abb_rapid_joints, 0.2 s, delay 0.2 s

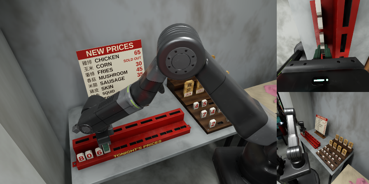R joints -85 55 69 0 55 -26, 171 587 36, 0 0 -100, 93 36 0, 11. Torso joints 490. Base. Camera -294 399 685, 79 5 -61, 3 -100 -5
MoveAbsJ [-85.4,55.2,69.5,0.3,55.4,-25.7], vmax, fine, tool0;
g_MoveTo 11.2;
Set_torso [490.4];
Set_base [0.0,0.0,0.0];

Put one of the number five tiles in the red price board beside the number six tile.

MoveAbsJ [-85.5,56.2,69.7,0.3,54.2,-25.7], vmax, fine, tool0;
g_MoveTo 0.2;
Set_base [-0.2,0.0,0.0];
